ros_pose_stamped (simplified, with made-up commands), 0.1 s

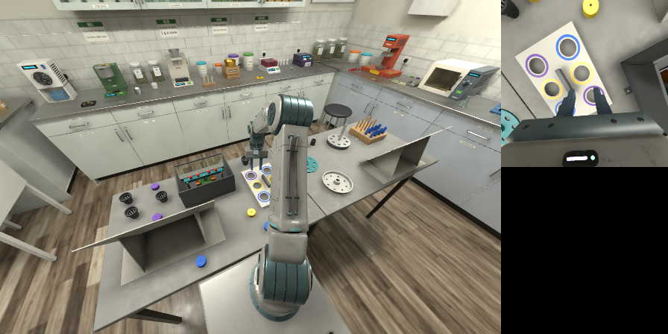R 558 -181 984, -14 6 -99, 40 92 0, 35. Base. Camera -3 115 1623, 64 -30 -71, -42 -91 0
pose: {position: {x: 0.5580, y: -0.1809, z: 0.9836}, orientation: {x: -0.201, y: -0.977, z: -0.015, w: 0.073}}
gripper: {position: 0.0346}
base: {forward: 0.0000, left: 0.0000, turn_left: 0.000}

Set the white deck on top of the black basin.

pose: {position: {x: 0.5392, y: -0.2186, z: 0.9595}, orientation: {x: -0.090, y: -0.995, z: -0.002, w: 0.033}}
